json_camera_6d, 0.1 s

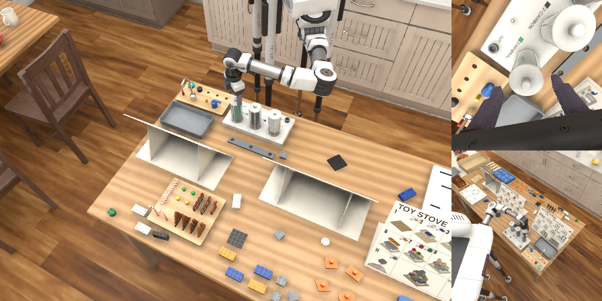R 43 -238 1641, 7 55 83, 42 74 -53, 70. Base. Camera 2249, -8 -56 -82
{"arm": {"position": [0.043, -0.238, 1.641], "rotation": [0.905, -0.384, 0.183, 0.420, 0.738, -0.528], "gripper": 0.070}, "base": [0.000, 0.000, 0.000]}

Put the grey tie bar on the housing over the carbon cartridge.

{"arm": {"position": [0.049, -0.235, 1.611], "rotation": [0.754, -0.573, 0.320, 0.653, 0.602, -0.460], "gripper": 0.050}, "base": [0.000, 0.000, 0.000]}
